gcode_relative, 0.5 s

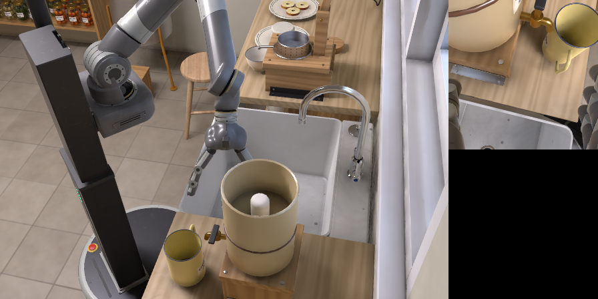R 173 -506 548, -32 -44 -84, -83 55 3, 152, tips 0 -92 176, 30 90 178, 0 90 178, -30 90 178. Camera -226 -1270 1520, 33 64 -70, 86 -51 -6

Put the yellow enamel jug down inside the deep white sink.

G91 G1 X-98.2 Y2.4 Z-12.8 A4.3 B-4.0 C12.4 S152.3
